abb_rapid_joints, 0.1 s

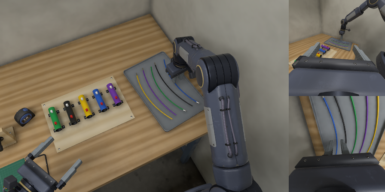R joints 12 51 -25 68 3 54 157, 544 -445 57, 0 0 -100, 9 100 0, 24. L joints 18 32 -1 113 77 72 31, 465 105 256, 29 -95 -7, -96 -29 2, 110. Torso joints 534. Camera 144 40 989, 39 -29 -87, -60 -80 0
T_ROB_R: MoveAbsJ [12.1,51.4,-25.5,67.9,2.5,53.9,156.7], vmax, fine, tool0;
T_ROB_R: g_MoveTo 24.0;
T_ROB_L: MoveAbsJ [17.8,32.2,-1.0,113.5,76.6,71.6,31.1], vmax, fine, tool0;
T_ROB_L: g_MoveTo 110.0;
Set_torso [534.3];

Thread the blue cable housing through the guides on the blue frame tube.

T_ROB_R: MoveAbsJ [13.1,54.1,-25.1,66.8,3.1,52.2,156.5], vmax, fine, tool0;
